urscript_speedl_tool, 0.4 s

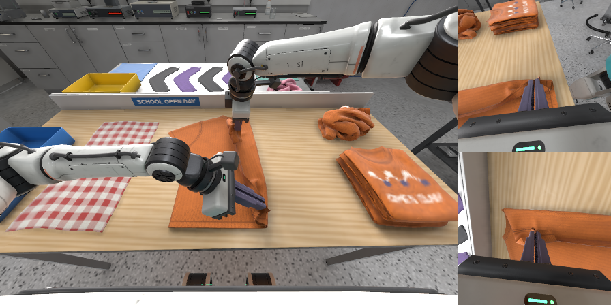R 32 362 449, -1 95 33, -2 33 -95, 4. L 79 389 165, 70 71 1, 1 0 -100, 5. Base. Head 0 49. Camera 427, 0 75 66, 100 0 0

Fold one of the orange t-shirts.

speedl(in_tool([0.075, -0.045, -0.084, -0.10, 0.02, 0.12]), a=5) # right
rq_move(246) # right
speedl(in_tool([0.049, -0.009, 0.001, 0.00, -0.28, 0.00]), a=5) # left
rq_move(245) # left
set_base([0.000, 0.000, 0.000])
set_head([0.00, 0.00])
